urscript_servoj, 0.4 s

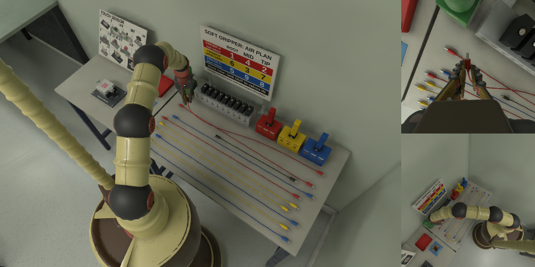R joints -47 53 19 68 0 39 -5, 518 517 941, 1 0 -100, 79 -61 1, 12. Torso joints 427. Base. Camera 109 -364 2135, 24 47 -85, 81 -57 -9
servoj([-0.8153, 0.9337, 0.3401, 1.1788, -0.0085, 0.6764, -0.0930])
rq_move(232)
set_torso([0.427])
set_base([0.000, 0.000, 0.0000])

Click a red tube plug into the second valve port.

servoj([-0.7539, 0.8775, 0.3882, 1.2595, -0.0134, 0.6156, 0.3396])
rq_move(255)
set_base([0.000, 0.000, 0.0001])
